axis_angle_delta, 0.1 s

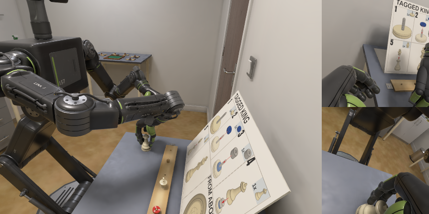R 458 -85 34, 0 1 -100, -91 40 0, 23, tips 15 26 125, 24 64 126, 6 64 126, -10 40 66, -22 39 59. L 447 59 97, 7 -78 -62, -100 -9 0, 42, tips 15 -19 124, 21 -75 125, 4 -75 125, -12 -76 122, -28 -78 109. Base. Camera 627 -681 481, -17 89 -43, 98 20 2

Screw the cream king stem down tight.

right position: 0.0 0.0 -1.1; rotation: -0.03 0.02 -1.00 15.5; gripper: 0.9; thumb: 0.2 1.8 -0.5; index: -0.2 -1.0 -0.3; middle: 0.0 -0.7 -0.3; ring: 0.0 0.0 -0.2; little: 0.1 0.0 -0.2
left position: 0.0 0.0 0.0; rotation: 0.68 0.73 0.01 0.1; gripper: 4.2; thumb: 0.0 0.0 0.0; index: 0.0 0.0 0.0; middle: 0.0 0.1 0.0; ring: 0.0 -0.1 0.0; little: 0.0 0.0 0.0
base: 0.0 0.0 0.0
